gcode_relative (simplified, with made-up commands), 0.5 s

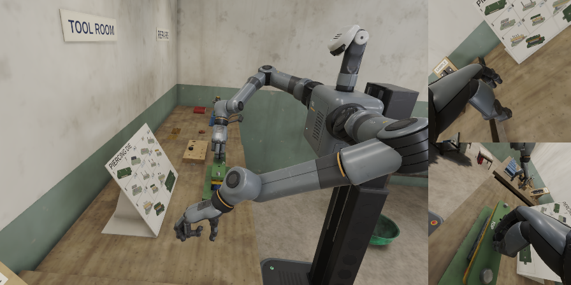R 493 -67 144, 2 -1 -100, 6 100 -1, 19, tips 16 29 123, 25 64 125, 6 65 124, -13 40 61. L 520 420 113, 0 0 -100, -100 -4 0, 65, tips 17 -6 123, 27 -87 125, 6 -87 125, -13 -40 66. Base. Camera 451 976 633, 7 -92 -38, -99 -10 6

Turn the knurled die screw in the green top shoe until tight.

T1 G91 G1 X0.1 Y1.8 Z0.2 A1.0 B0.0 C-30.7 S4.4
T1 M100 (thumb) -0.9 -2.2 1.5
T1 M100 (ring) 0.0 0.8 -1.8
